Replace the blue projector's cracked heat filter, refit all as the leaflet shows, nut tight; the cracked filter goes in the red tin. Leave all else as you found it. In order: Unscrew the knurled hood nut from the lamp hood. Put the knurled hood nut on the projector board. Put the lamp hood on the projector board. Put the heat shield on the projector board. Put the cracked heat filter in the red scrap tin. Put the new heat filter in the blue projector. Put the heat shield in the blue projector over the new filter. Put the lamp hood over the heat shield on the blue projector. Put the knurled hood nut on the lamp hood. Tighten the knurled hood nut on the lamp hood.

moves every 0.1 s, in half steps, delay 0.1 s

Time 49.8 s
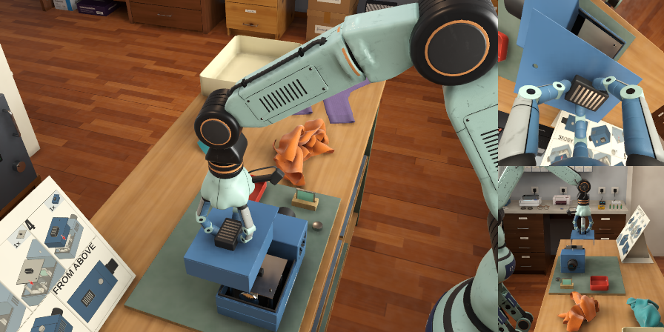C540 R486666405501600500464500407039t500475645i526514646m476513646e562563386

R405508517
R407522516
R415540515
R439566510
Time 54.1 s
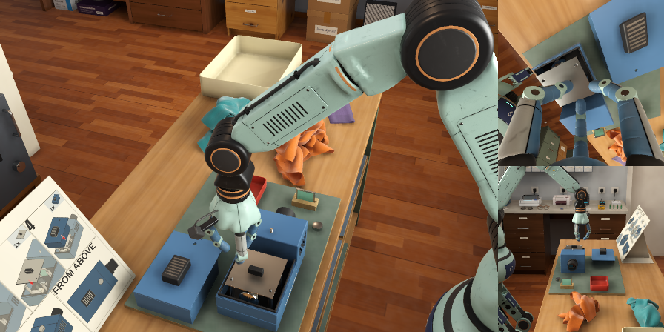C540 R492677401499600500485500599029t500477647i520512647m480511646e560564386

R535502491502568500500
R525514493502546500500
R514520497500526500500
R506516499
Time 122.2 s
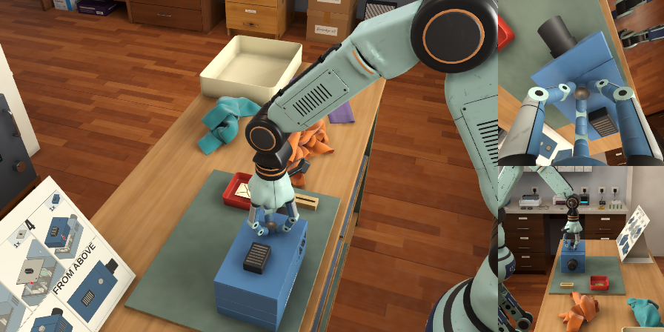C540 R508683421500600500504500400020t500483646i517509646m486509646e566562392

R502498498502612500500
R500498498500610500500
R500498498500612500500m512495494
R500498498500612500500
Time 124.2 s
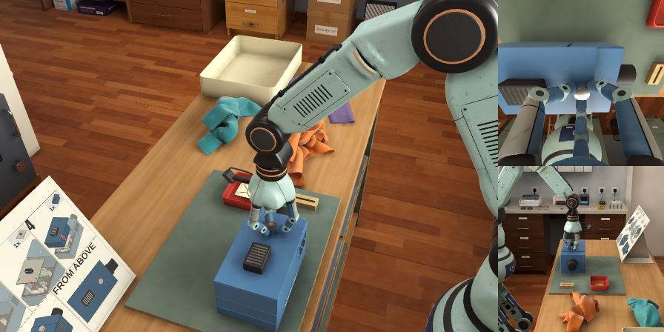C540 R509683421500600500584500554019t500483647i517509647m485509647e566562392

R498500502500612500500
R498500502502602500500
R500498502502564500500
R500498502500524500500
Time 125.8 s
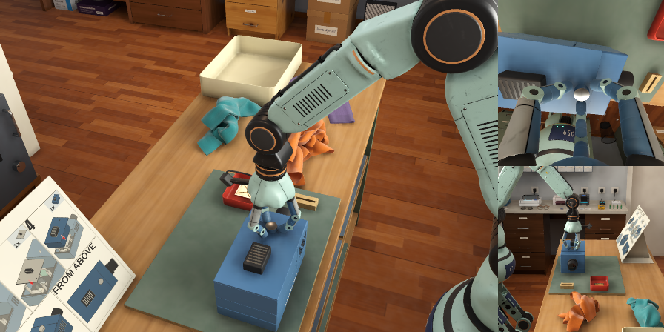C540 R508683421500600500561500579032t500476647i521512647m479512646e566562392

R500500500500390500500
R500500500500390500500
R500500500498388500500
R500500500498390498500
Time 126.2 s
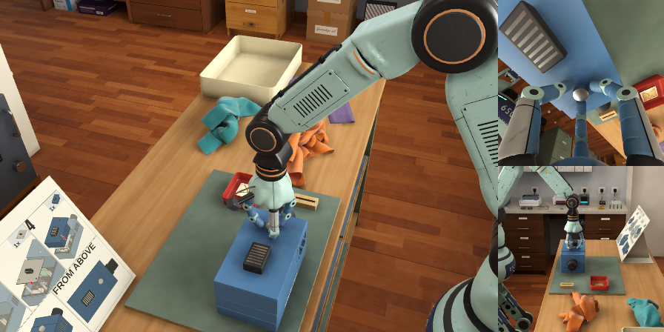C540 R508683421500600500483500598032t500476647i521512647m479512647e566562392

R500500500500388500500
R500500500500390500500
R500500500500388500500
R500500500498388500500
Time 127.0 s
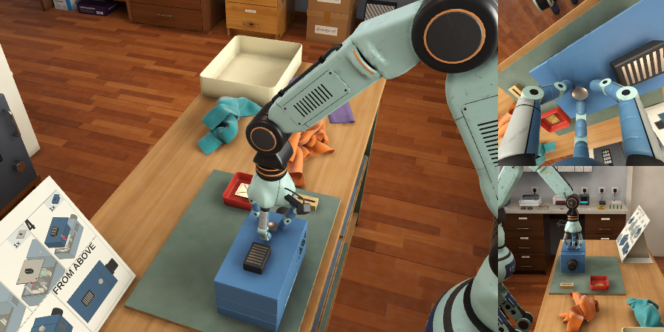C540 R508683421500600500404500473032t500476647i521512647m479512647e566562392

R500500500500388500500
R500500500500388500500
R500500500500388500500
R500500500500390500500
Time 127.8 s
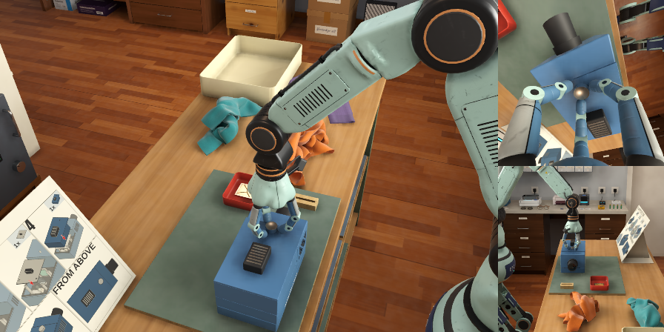C540 R508683421500600500537500407028t500478647i519511647m481511647e566562392

R500500500500422498500t500505500m505497500
R500500500498460500500t500505500i500499500m505497500
R500500500500524502500t500502499i496497498m503499498
R500500500500582500500t500505497i491494496m507497496
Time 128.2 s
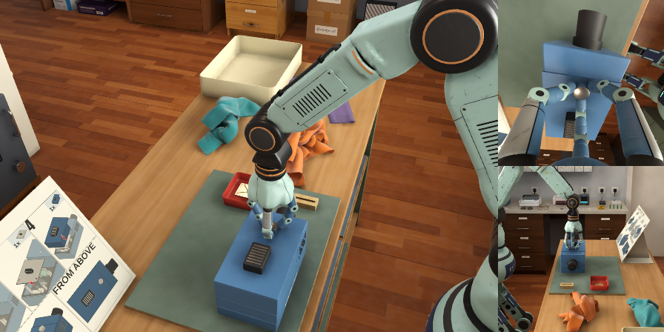C540 R508683421500600500573500432022t500482648i518511648m484509648e566562392

R502500500500606500500t500507496i488493494m510495494
R500500502502612500500t500509496i487494494m510494495
R500498500502610500500i486494493m510494494
R502498500500610500500t500509496i486493493m511494494
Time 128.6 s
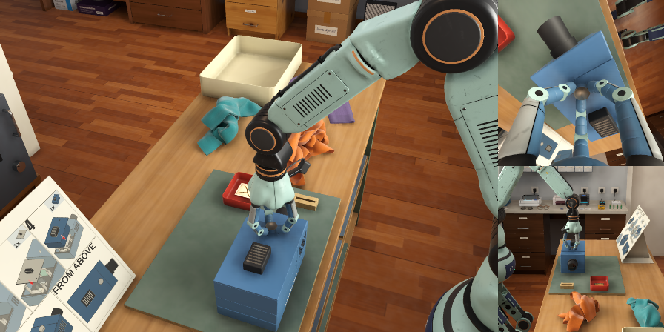C540 R508683421500600500504500400020t500482646i517509647m485508646e566562392

R502498500500612500500
R500498498500610500500
R500498498500612500500
R500498498500612500500
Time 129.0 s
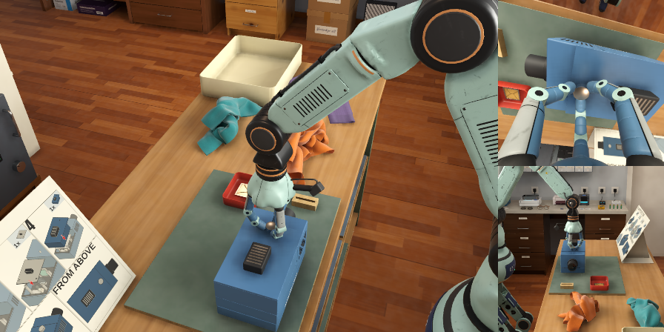C540 R508683421500600500428500430019t500482647i516509647m485508646e566562392

R500498498500610500500
R500498498500610500500
R500498498500612500500
R500498498502610500500
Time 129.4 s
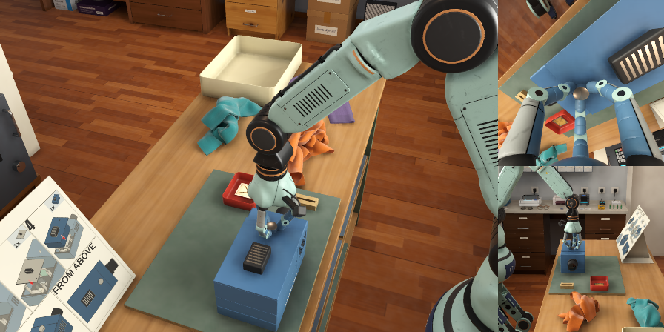C540 R509683421500600500400500507019t500482647i516509647m485508646e566562392

R498498498502610500500
R498498498500612500500
R498498498500612500500
R498498498500610502500
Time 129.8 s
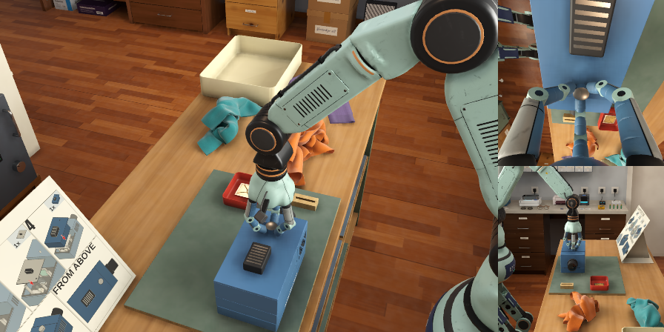C540 R509683421501600500438500579019t500482647i516509647m484508646e566562392

R498498498502608502500
R498498498502612500500
R496498499500612500500
R496498501500610502500
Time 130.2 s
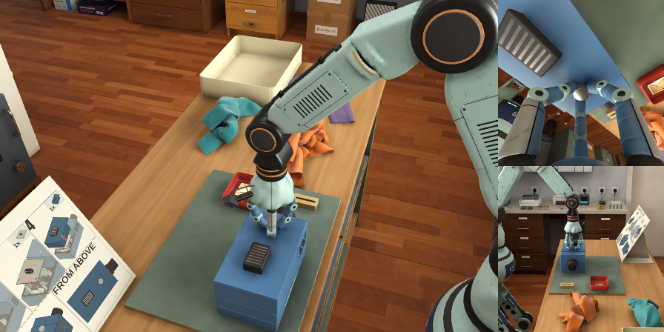C540 R509683421501600500516500599019t500483646i515510647m484508646e566562392

R498498500502610502500
R498498500502612500500t500509495m513496494
R498498500500612500500
R498498500500610500500
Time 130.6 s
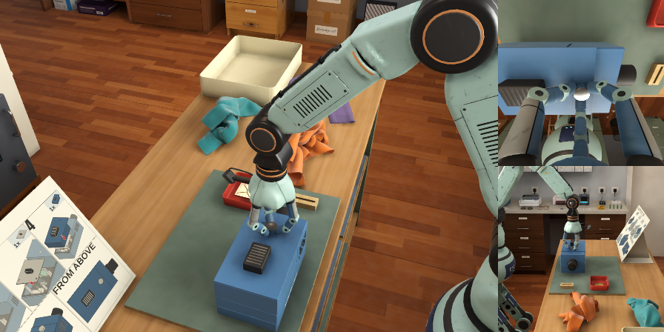C540 R509683421500600500584500554019t500483646i516510647m485509646e566562392

R498498500502612500500
R498498500502602500500
R500498502500564500500
R500498502500524500500
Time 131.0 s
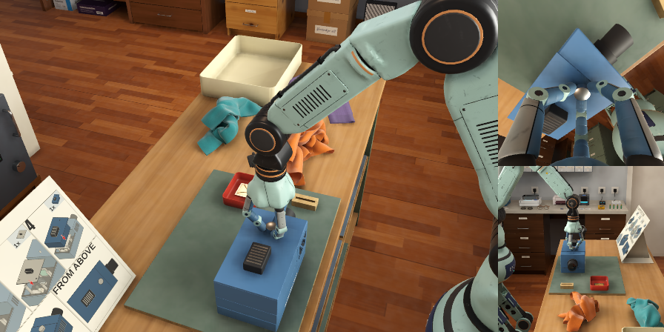C540 R508683421500600500598500481019t500483646i516510647m485509646e565562392

hold
Rt500508496m512493494
R500498500500498500500t500506497i490495495m509495496
R500496500500494500500t500502499i496498499m503498499
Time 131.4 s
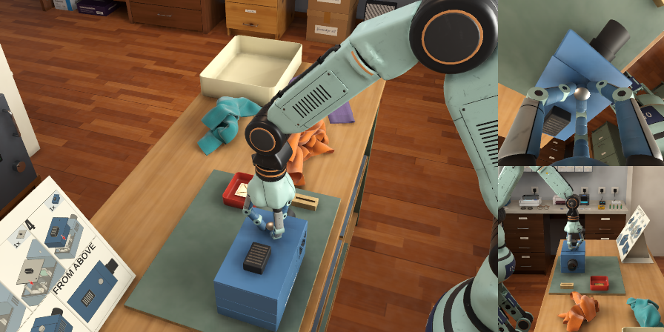C540 R508683421500600500597500476019t500483646i516510647m485509646e565562393

R500496502500486500500t500499500i501501500m499501500
R500496502500466500500t500497500i503501500m497502500
R500498500500442500500t500497500i503501500m498503500
R500498500500418500500
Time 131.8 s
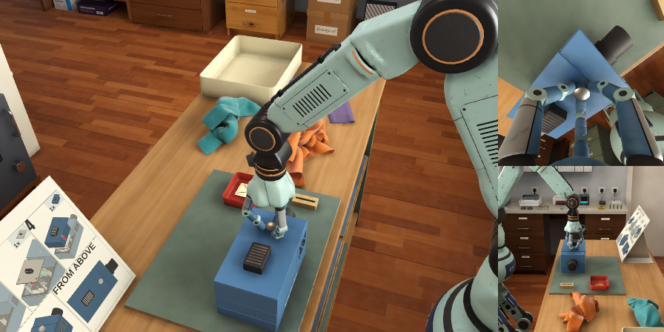C540 R508683421500600500600500495025t500481646i518511647m482510647e566562392

R500500500498398500500
R500500500498392500500t500499500i501501500m499500500
R500500500500390500500t500498500
R502500500500390500500m499500500
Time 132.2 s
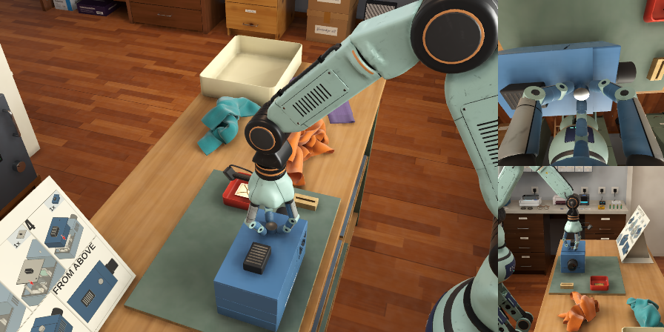C540 R508682421500600500576500565028t500479646i520512647m481512647e566562392

R502500500498390500500m499500500
R500500500498390500500
R498500500500390500500m499500500
R500500500500390500500t500499501
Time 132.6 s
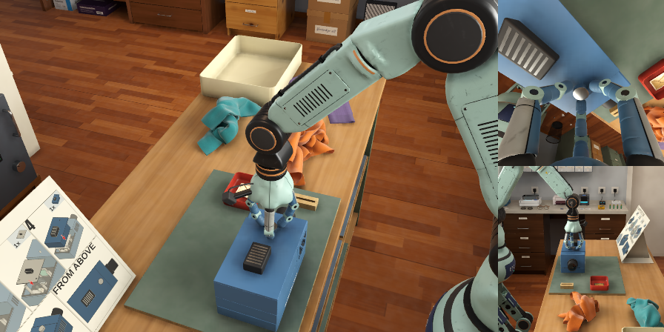C540 R508682421500600500502500600030t500477646i520512647m480512647e566562392

R500500500498392500500
R500500500498392500500
R500500500500390500500
R500500500500390500500
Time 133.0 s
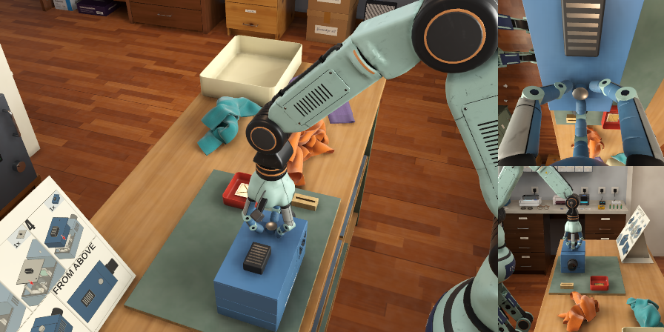C540 R508683421500600500428500570031t500476647i520512647m480512647e566562392

R500500500500388498500
R500500500500390498500
R500500500498390500500
R500500500498390500500
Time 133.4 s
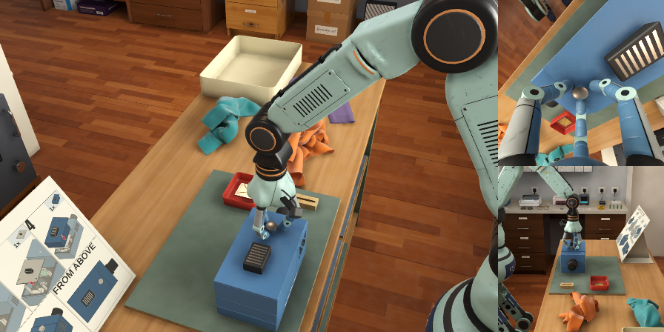C540 R508682421500600500400500493031t500476647i520512647m480512647e566562392

R500500500500388500500
R500500500500390500500
R500500500500390500500
R500500500500390500500
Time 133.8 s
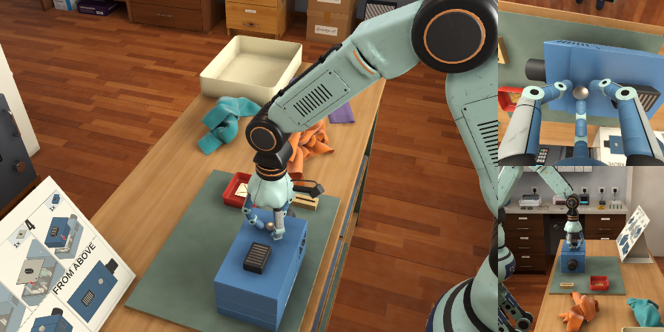C540 R508682421500600500438500422031t500476647i520512647m480512647e566562392

R500500500498388500500
R500500500498390500500
R500502500500390500500t500506500i495496500m505497500
R500502500500388500500
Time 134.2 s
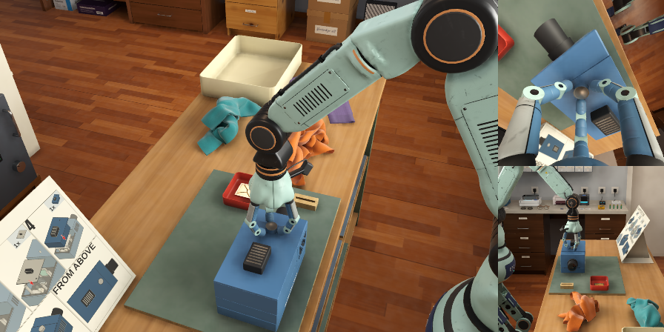C540 R508683421500600500517500401031t500476647i520512647m480512647e566562392

R500502500500396500500t500506500i495496500
R500502500500420500500i498499499m505497500
R500500500500452500500t500504498i494496497m505498498
R500500500500478500500t500510495i487491493m513494493
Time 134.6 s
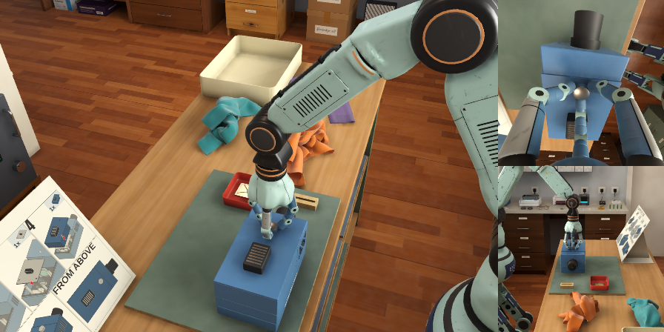C540 R508683421500600500574500433022t500481647i517511648m483509648e566562392

Rt500515492i480487488m519491488
R500500500t500512494i484489491m516493491
Rt500511495m515494492
R500498500500504500500
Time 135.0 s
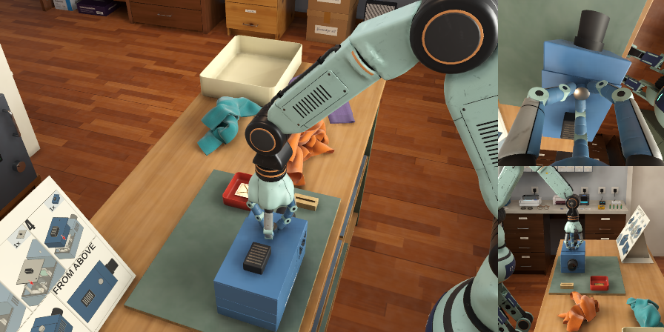C540 R508683421500600500578500438019t500483646i516510647m485508646e565562392

R500498500500532500500
R500500500500562500500
R500500500500576500500
R500498500500576500500t500512495i482491491m515492492
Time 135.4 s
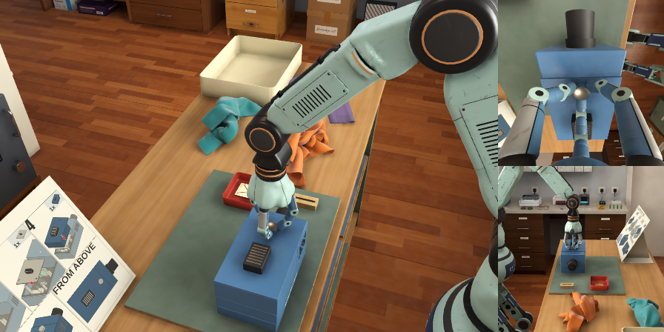C540 R508683421500600500556500417019t500483646i517508647m486509646e565562392

R500500500500578500500t500512494i481491490
R502500500502576500500t500513494
R502500500502578500500i480491489m516492491
R502500500500578500500t500514493i479491489m517491490
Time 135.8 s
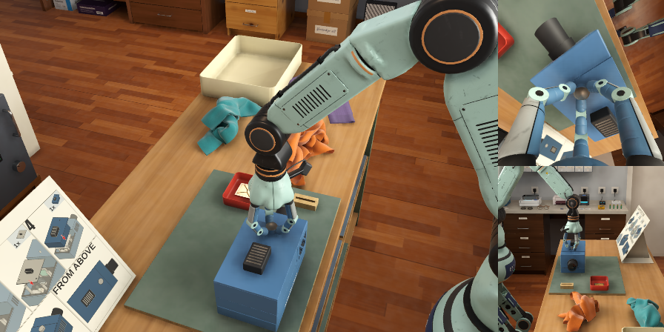C540 R508683421500600500501500400019t500483646i517508647m486508646e565562392

R502500500500578500500t500516492i477490487m519490489
R502500498500578500500
R500498498500578500500
R500498498502578500500
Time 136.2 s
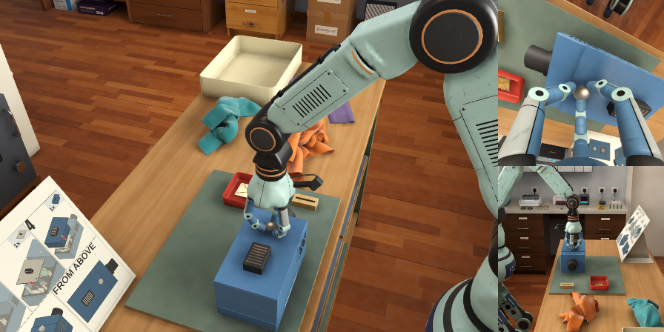C540 R508683421500600500445500416019t500483646i516509647m485508646e565562393

R500498498502578500500
R500500498500578502500
R500500498500576502500
R500498498500578500500
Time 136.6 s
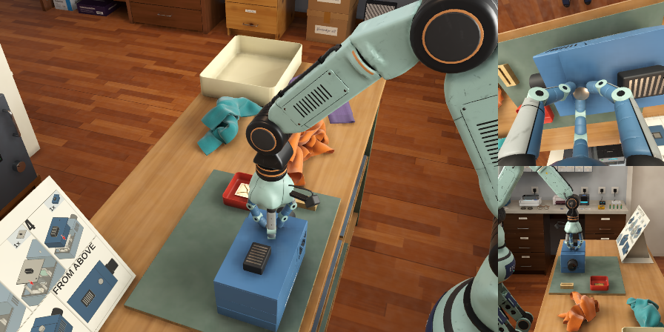C540 R509683421500600500408500461018t500483646i516508647m485508646e566562393

R500498498500578500500
R498498498502578500500
R497498496502578500500
R498500498500578500500m520492489
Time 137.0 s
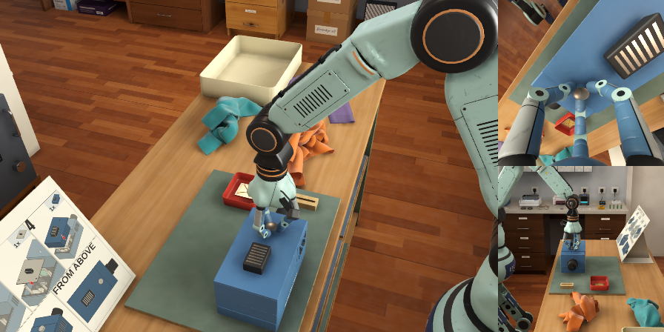C540 R509683421500600500402500518019t500483646i516509646m485507646e566562392

R498500498500576500500
R498498498500578500500
R498500498500576500500
R498500498502576500500
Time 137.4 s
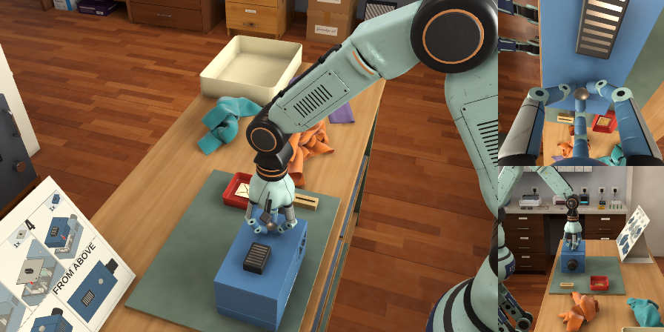C540 R509683421500600500428500569019t500483646i516509646m485508646e566562393

R498500498502578500500m521492488
R496500499500578500500
R496500499500578500500
R496500501502578500500
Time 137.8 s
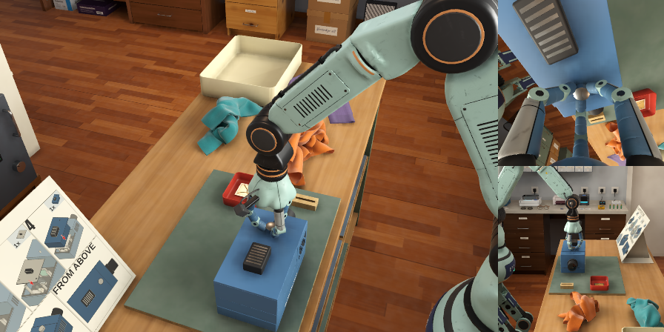C540 R509683421500600500478500598018t500483646i516508646m485508646e566562392

R496500501502578500500
R496500501500578500500
R496500501500578500500
R498500500500578500500
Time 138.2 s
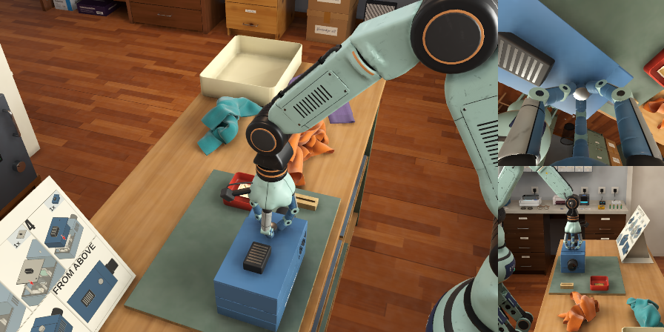C540 R509683421500600500536500593018t500483646i516508646m485509646e565562392

R498500500502576500500i478491488m521490488
R498500500502578500500
R498500500500578500500
R498500502500578500500
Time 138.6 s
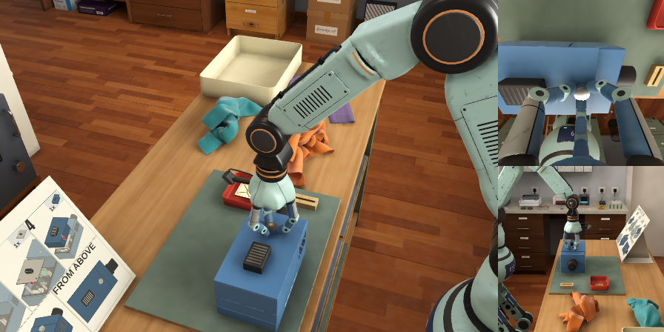C540 R509683421500600500581500559018t500484646i516508647m485509646e566562392

R498500502500578500500
R498500502500578500500i477492488
R498500502500578500500
R500500502500574500500
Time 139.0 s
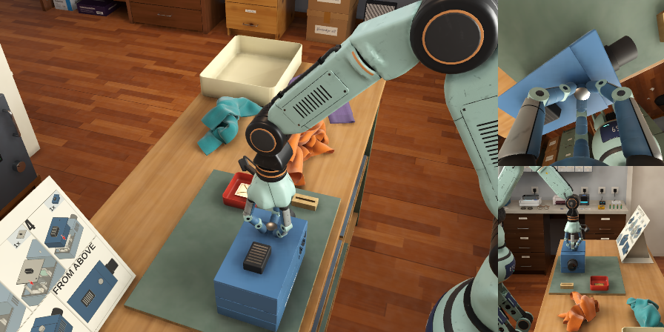C540 R508683421500600500600500504019t500484646i517508647m486509646e565562392

R500500502500546500500
Ri476493488m519488488
hold
R500500500
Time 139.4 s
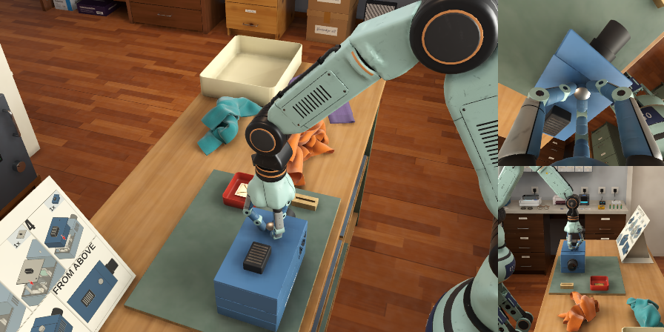C540 R508683421500600500597500476019t500484646i517508647m486510646e565562392

Ri475494488
hold
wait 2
R500498502500496500500t500510495i483494492m514491492
R500496502500488500500t500503499i494499498m504497498
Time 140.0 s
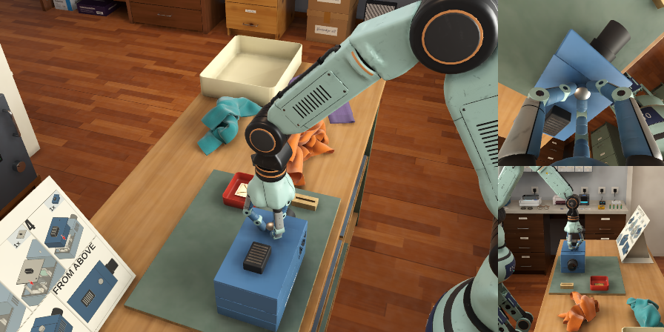C540 R508683421500600500597500477019t500484646i517508647m486510646e565562392

R500494500500468500500t500499500i501500500m499501500
R500496502498444500500t500497500i503501500m497502500
R500496502498420500500t500495499i504501499m497503499
R500498500498404500500m498502499
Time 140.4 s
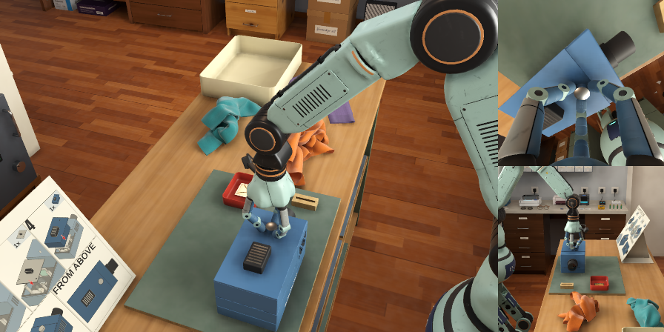C540 R508683421500600500600500509025t500481647i519510647m483511647e566562392

R500500498500396500500i502501500
R500502500500396500500t500504500i495499500m503497500
R500502500498396500500t500503501i495499500m502497501
R500502500498400500500t500503501i495498500m503497501
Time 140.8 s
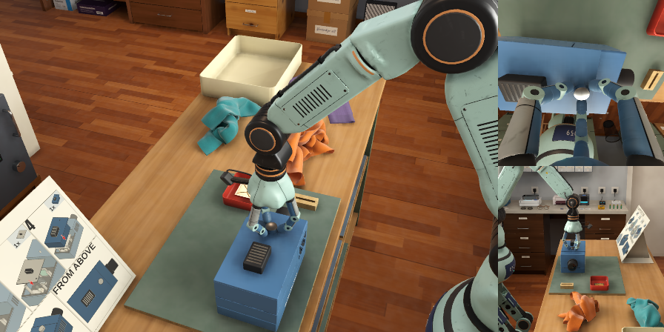C540 R508683421500600500565500576026t500480646i519510647m482511646e566562392

R500502500500426500500t500504501i498499500m499500500
R500500500500454500500t500505500i501500500
R500500500500478500500t500503498i496497498m506497497
Rt500508495i487492493m515492493
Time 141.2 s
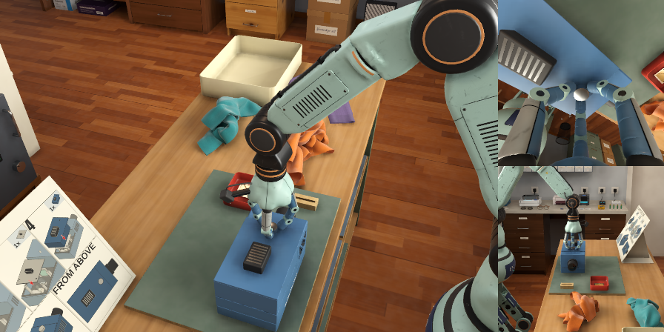C540 R508683421500600500522500598023t500482648i517510647m481510647e566562392

Rt500514492i480489489m522488488
R500500502500500500500t500516492i480489488m523488487
R500498500m522489488
R500498500500504500500
R500498500500530500500
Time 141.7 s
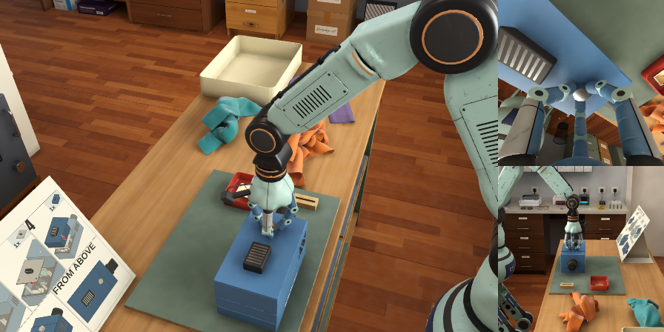C540 R508683421500600500521500598019t500483646i515508646m483508646e565562392

R500498500500556500500i481491489m521489488
R500498502500568500500
R500498502502570500500t500512494i481496491m516487490
R500498500502572500500t500510495i482499492m512486492
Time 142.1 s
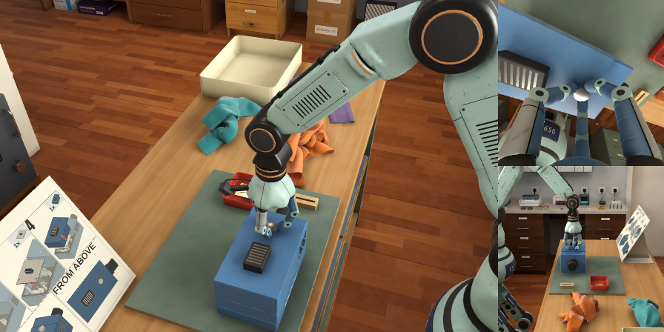C540 R508683421500600500552500585019t500484646i517505646m486512646e565562393

R500498500500568502500t500512494i479500491m512483491
R500498500500552502500t500513493i477499489m514481489
R500498500500534500500t500514493i476500489m514479489
R500500500500488500500i475502489m514478488
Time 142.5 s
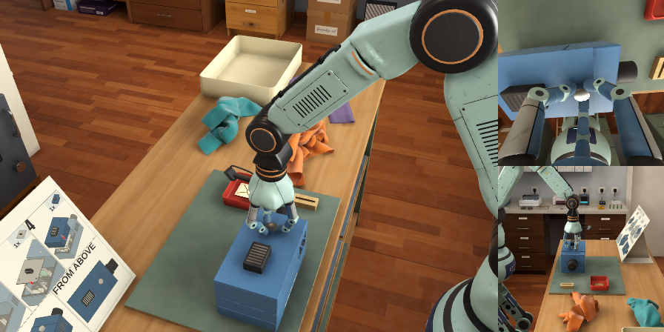C540 R508683421500600500586500552018t500484646i517503645m487513646e566562392

Ri475503489m513477488
hold
hold
Ri476503489m514477488
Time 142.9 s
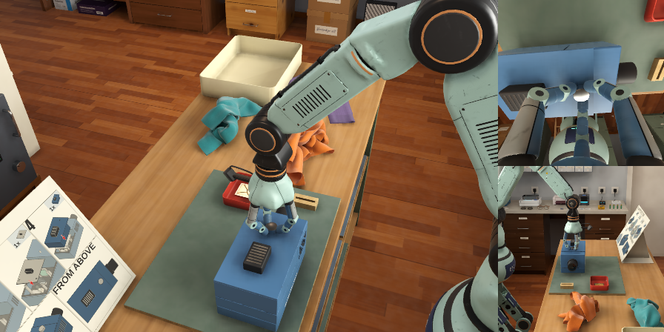C540 R508683421500600500582500557018t500484646i516504645m486512646e565562393

R502500498500506500500
R502500498500516500500
R502500498500524500500i475504489m513476487
R502500498500528502500
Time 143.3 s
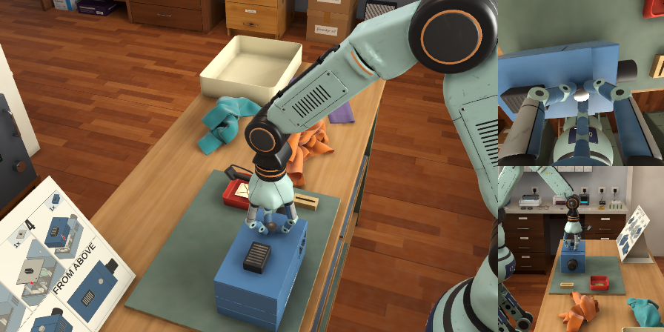C540 R508683421500600500586500551018t500484646i516504645m486512646e565562393

R502500498500524502500
R502500498500514500500
hold
hold
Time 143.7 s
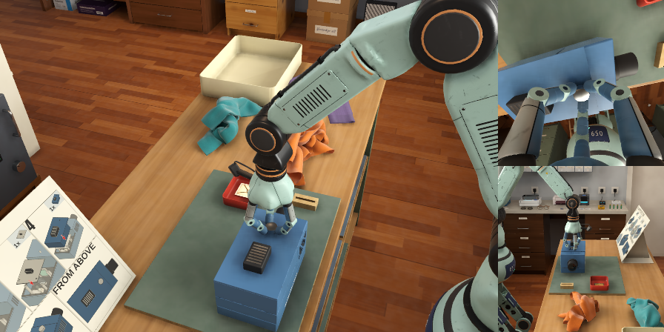C540 R508683421500600500592500540018t500484646i516504645m486512646e565562393

R502498498t501509496i485500494m511487493
R502496498t500502499i497500499m502497499
Rt500498500i501501500m499501500
Rt500496500i503503500m496501500
Rt500492500i506506500m492502500
R500498500t500490500i507509500m490502500
